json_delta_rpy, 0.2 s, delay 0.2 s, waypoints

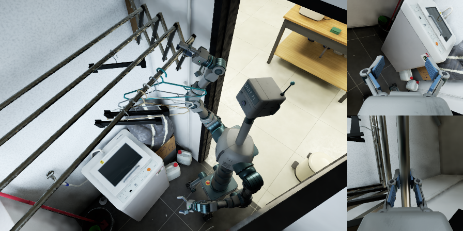R 207 -350 1998, 69 -51 51, -26 47 84, 20. L 480 86 929, 68 -54 -50, -29 -82 50, 96. Base. Camera 568 396 2749, -19 -48 -86, -90 44 -5

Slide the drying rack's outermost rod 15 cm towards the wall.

{"right": {"position": {"x": 10.7, "y": -26.3, "z": 0.6}, "rotation": {"roll": -0.2, "pitch": 0.2, "yaw": 0.7}, "grip": 0.00}, "left": {"position": {"x": -0.2, "y": 2.4, "z": -0.2}, "rotation": {"roll": -0.2, "pitch": -0.6, "yaw": -0.3}}, "base": {"forward": 0.6, "left": 0.1, "turn_left": 0.0}}
